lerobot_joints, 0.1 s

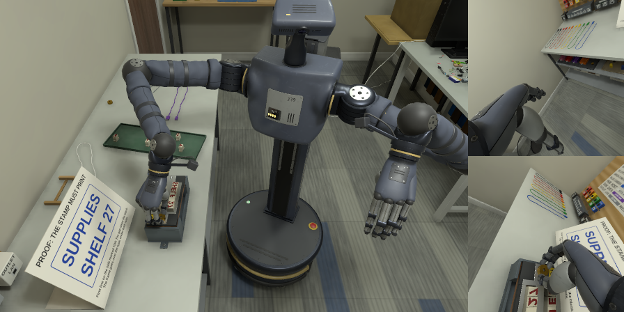R joints 107 49 -117 107 64 -53 64, 583 -211 923, -2 0 -100, 100 9 -2, 16, tips 15 32 124, 24 63 125, 6 62 125, -10 42 56, -22 42 51. L joints 74 73 -37 120 79 -98 40, 460 339 1114, 0 0 -100, -100 0 0, 96, tips 15 12 123, 21 -106 124, 4 -106 125, -12 -107 122, -28 -104 102. Torso joints 644. Base. Camera 998 241 1690, -66 -32 -67, -44 90 0
{"right_j1.pos": 107.2, "right_j2.pos": 49.4, "right_j3.pos": -116.8, "right_j4.pos": 106.6, "right_j5.pos": 64.0, "right_j6.pos": -53.3, "right_j7.pos": 63.9, "right_grip.pos": 16, "right_thumb_x.pos": 15.1, "right_thumb_y.pos": 31.5, "right_thumb_z.pos": 123.6, "right_index_x.pos": 24.3, "right_index_y.pos": 62.5, "right_index_z.pos": 124.8, "right_middle_x.pos": 5.9, "right_middle_y.pos": 62.0, "right_middle_z.pos": 124.8, "right_ring_x.pos": -10.4, "right_ring_y.pos": 42.2, "right_ring_z.pos": 56.3, "right_little_x.pos": -22.0, "right_little_y.pos": 41.9, "right_little_z.pos": 51.3, "left_j1.pos": 74.0, "left_j2.pos": 72.6, "left_j3.pos": -37.3, "left_j4.pos": 120.2, "left_j5.pos": 78.5, "left_j6.pos": -97.8, "left_j7.pos": 40.0, "left_grip.pos": 100, "left_thumb_x.pos": 15.1, "left_thumb_y.pos": 12.0, "left_thumb_z.pos": 123.1, "left_index_x.pos": 21.1, "left_index_y.pos": -105.7, "left_index_z.pos": 124.2, "left_middle_x.pos": 4.0, "left_middle_y.pos": -106.2, "left_middle_z.pos": 125.3, "left_ring_x.pos": -12.5, "left_ring_y.pos": -106.9, "left_ring_z.pos": 121.5, "left_little_x.pos": -28.1, "left_little_y.pos": -104.4, "left_little_z.pos": 102.2, "t1.pos": 644.1, "forward.pos": 0.0, "left.pos": 0.0, "turn_left.pos": 0.0}

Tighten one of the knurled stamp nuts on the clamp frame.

{"right_j1.pos": 106.7, "right_j2.pos": 42.8, "right_j3.pos": -116.2, "right_j4.pos": 106.1, "right_j5.pos": 60.2, "right_j6.pos": -70.0, "right_j7.pos": 92.4, "right_grip.pos": 1, "right_thumb_x.pos": 16.1, "right_thumb_y.pos": 48.5, "right_thumb_z.pos": 117.6, "right_index_x.pos": 22.3, "right_index_y.pos": 54.5, "right_index_z.pos": 121.8, "right_middle_x.pos": 5.9, "right_middle_y.pos": 55.0, "right_middle_z.pos": 121.8, "right_ring_x.pos": -10.2, "right_ring_y.pos": 43.0, "right_ring_z.pos": 55.5, "right_little_x.pos": -21.6, "right_little_y.pos": 41.9, "right_little_z.pos": 51.2, "left_j1.pos": 73.9, "left_j2.pos": 72.6, "left_j3.pos": -37.3, "left_j4.pos": 120.2, "left_j5.pos": 78.4, "left_j6.pos": -97.7, "left_j7.pos": 40.0, "left_grip.pos": 100, "left_thumb_x.pos": 15.1, "left_thumb_y.pos": 12.0, "left_thumb_z.pos": 123.1, "left_index_x.pos": 21.1, "left_index_y.pos": -105.7, "left_index_z.pos": 124.2, "left_middle_x.pos": 4.0, "left_middle_y.pos": -106.2, "left_middle_z.pos": 125.3, "left_ring_x.pos": -12.5, "left_ring_y.pos": -106.9, "left_ring_z.pos": 121.5, "left_little_x.pos": -28.1, "left_little_y.pos": -104.4, "left_little_z.pos": 102.2, "t1.pos": 644.6, "forward.pos": 0.0, "left.pos": 0.0, "turn_left.pos": 0.0}
